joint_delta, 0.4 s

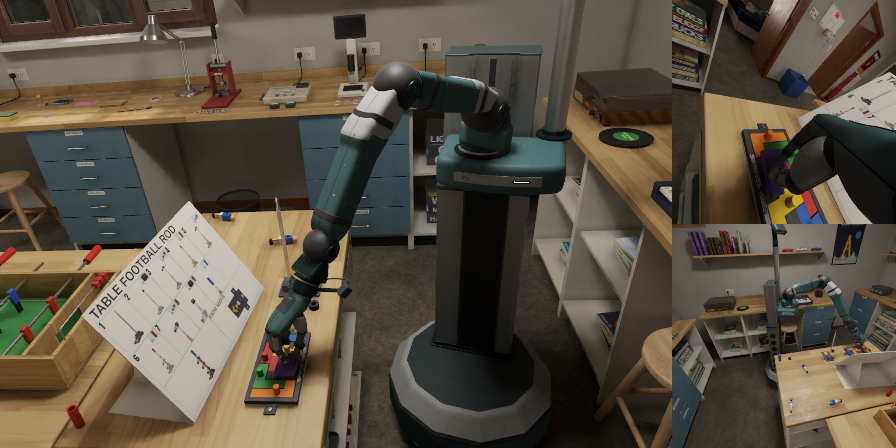R joints 28 60 84 -4 7, 664 -304 854, 8 4 -100, 83 -56 5, 2, tips 15 34 124, 16 58 125, 6 44 69. Torso joints 703. Base. Camera 1312 106 1608, -79 -34 -51, -34 93 -9

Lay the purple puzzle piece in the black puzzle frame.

R500502502491501498t500502499i500497499m500500501 B500500500
